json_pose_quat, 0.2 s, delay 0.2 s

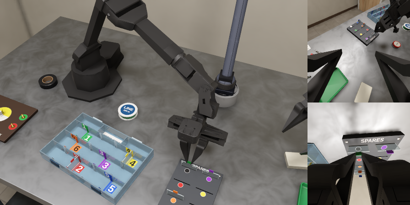R 325 -42 53, 44 -5 -90, 13 99 0, 11. L 282 189 173, 44 -62 -64, -81 -58 0, 66. Camera 796 23 728, -67 -23 -70, -31 95 -1
{"right": {"position": [0.325, -0.042, 0.053], "rotation": [0.225, 0.064, 0.972, -0.013], "gripper": 0.011}, "left": {"position": [0.282, 0.189, 0.173], "rotation": [0.195, 0.806, -0.414, 0.375], "gripper": 0.066}}

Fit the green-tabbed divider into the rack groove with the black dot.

{"right": {"position": [0.324, -0.042, 0.053], "rotation": [0.230, 0.064, 0.971, -0.012], "gripper": 0.026}, "left": {"rotation": [0.195, 0.806, -0.413, 0.376]}}
